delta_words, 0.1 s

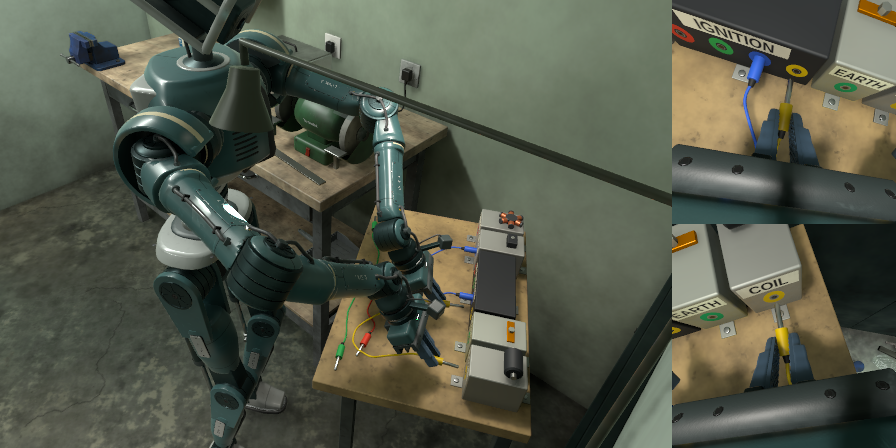R 213 838 631, 55 81 -19, -34 0 -94, 13. L 253 840 784, 58 81 -11, -18 0 -98, 13. Base. Camera 897, 2 62 78, 100 -3 0

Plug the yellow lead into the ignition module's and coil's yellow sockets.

R right 4 down 11 near 1 ccw 4 close 12 L right 5 down 10 near 1 cw 4 close 13 B500500500
